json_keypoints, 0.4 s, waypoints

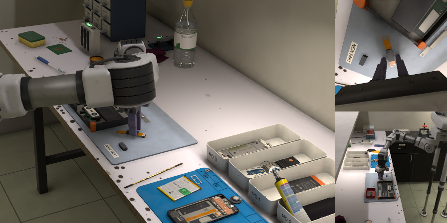R 705 172 826, 5 -5 -100, 63 77 -1, 25. Camera 205 -1070 1596, 38 80 -47, 91 -41 5
{"arm": {"points": [699.8, 178.0, 945.8, 691.3, 154.6, 826.3, 719.5, 189.3, 825.9]}}

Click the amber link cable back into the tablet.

{"arm": {"points": [699.9, 178.0, 938.8, 699.1, 164.2, 819.2, 711.8, 179.7, 819.0]}}
